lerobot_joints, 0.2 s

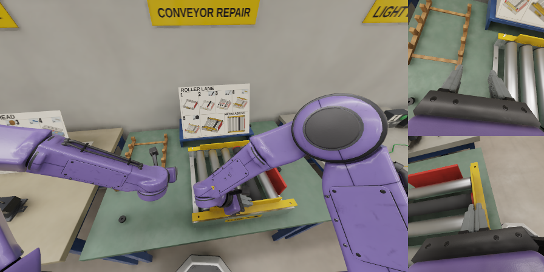R joints 131 -8 43 120 85 97 146, 344 -156 139, 13 -76 -64, -99 -17 0, 5. L joints 140 35 35 142 35 70 101, 443 170 176, 64 9 -77, 15 -99 0, 59. Torso joints 764. Base. Camera 133 3 684, 72 3 -69, 4 -100 0
{"right_j1.pos": 131.5, "right_j2.pos": -8.0, "right_j3.pos": 43.4, "right_j4.pos": 120.2, "right_j5.pos": 84.5, "right_j6.pos": 97.4, "right_j7.pos": 146.3, "right_grip.pos": 5, "left_j1.pos": 140.3, "left_j2.pos": 35.2, "left_j3.pos": 34.6, "left_j4.pos": 142.3, "left_j5.pos": 35.4, "left_j6.pos": 70.0, "left_j7.pos": 101.1, "left_grip.pos": 63, "t1.pos": 763.8, "forward.pos": 0.0, "left.pos": 0.0, "turn_left.pos": 0.0}

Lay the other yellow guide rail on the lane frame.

{"right_j1.pos": 130.3, "right_j2.pos": -8.5, "right_j3.pos": 42.7, "right_j4.pos": 119.4, "right_j5.pos": 84.1, "right_j6.pos": 97.0, "right_j7.pos": 146.7, "right_grip.pos": 0, "left_j1.pos": 140.3, "left_j2.pos": 35.2, "left_j3.pos": 34.6, "left_j4.pos": 142.3, "left_j5.pos": 35.3, "left_j6.pos": 70.0, "left_j7.pos": 101.1, "left_grip.pos": 63, "t1.pos": 763.9, "forward.pos": 0.0, "left.pos": 0.0, "turn_left.pos": 0.0}
